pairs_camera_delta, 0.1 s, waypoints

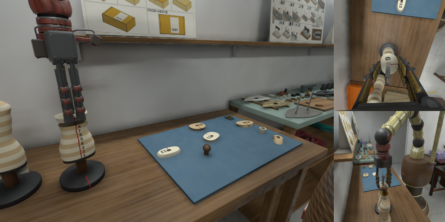R -240 -2 431, -1 94 34, 64 27 -72, 52. Camera 355, 1 -94 -34

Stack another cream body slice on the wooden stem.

position x=+0 y=+9 z=+3 rotation rx=+0.1 ry=+0.1 rz=+0.2 grip=+13
